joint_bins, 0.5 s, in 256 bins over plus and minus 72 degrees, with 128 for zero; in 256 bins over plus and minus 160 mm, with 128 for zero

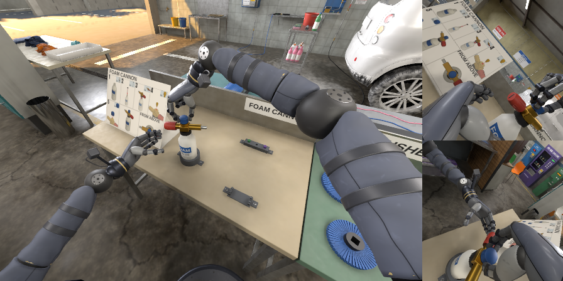R joints 97 -3 -86 49 117 -71 -45, 574 143 1031, 0 -2 -100, -9 100 -2, 23, tips 15 25 124, 24 63 125, 6 64 125, -10 43 56, -22 42 51. L joints -7 41 -1 112 99 -17 33, 533 238 946, 40 -92 -1, -92 -40 0, 88, tips 15 5 124, 21 -98 126, 4 -99 125, -12 -99 122, -27 -99 105. Torso joints 649. Base. Head 5 45. Camera 132 7 1363, 71 6 -70, 8 -100 0

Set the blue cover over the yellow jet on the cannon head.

128 128 128 128 128 128 128 81 128 114 131 129 137 130 128 135 130 128 128 128 128 128 128 128 128 128 128 128 128 128 236 128 128 128 128 128 128 128 128 128 128 128 128 128 128 128 128 128 128 128 128 128
